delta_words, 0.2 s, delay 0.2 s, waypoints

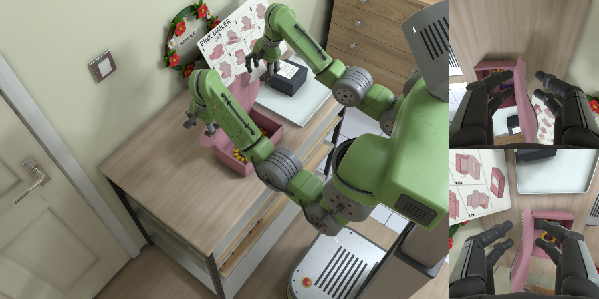R 47 1013 1038, -25 96 9, 74 25 -63, 38, tips 18 -26 147, 18 28 146, -18 27 147, -18 -27 146. L -146 1012 809, -13 96 23, -75 -25 62, 36, tips 19 26 147, 18 -26 147, -18 -27 147, -18 27 147. Base. Camera 1265, -6 82 57, 100 8 0

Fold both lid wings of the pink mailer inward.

R left 13 down 27 away 4 tipnear 5 tipright 6 close 6t500503500i500498500m500498500r500502500 L left 7 down 27 away 12 tipnear 5 cw 1 tipright 5 close 7t500496499i500507498m500508498r500493498 B500500500
